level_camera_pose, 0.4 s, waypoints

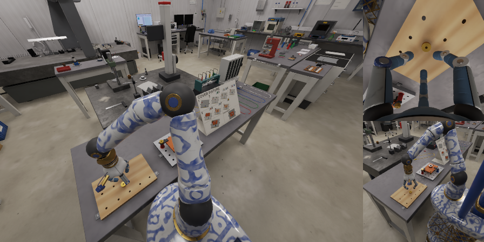R -285 605 247, 0 100 0, -76 0 65, 48, tips 0 -32 146, 27 15 147, -28 16 147. Base. Camera 685, 0 68 73, 100 0 0
R429651312500600500424500565048t500500500i500500500m500500500 B500500500

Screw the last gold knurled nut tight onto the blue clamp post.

R426657308500600499417501555048t500499500 B500500501
